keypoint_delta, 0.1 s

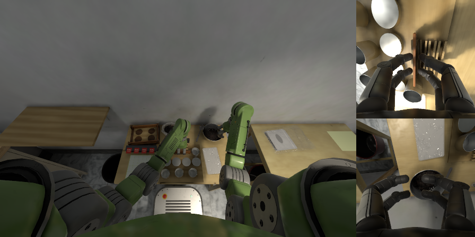R 304 697 352, 0 100 -1, -100 0 8, 22, tips 18 -19 131, 18 19 131, -18 19 131, -18 -19 131. L 21 808 291, -1 98 -19, 2 19 98, 11, tips 18 14 147, 18 -13 147, -18 -14 146, -18 14 147. Base. Head 0 55. Camera 855, 0 82 57, 100 0 0

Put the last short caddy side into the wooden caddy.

R500500500505500499496500500i500500500m500500500r500500500 L500500498499497490500501509t500496500i500505500m500504500r500495500
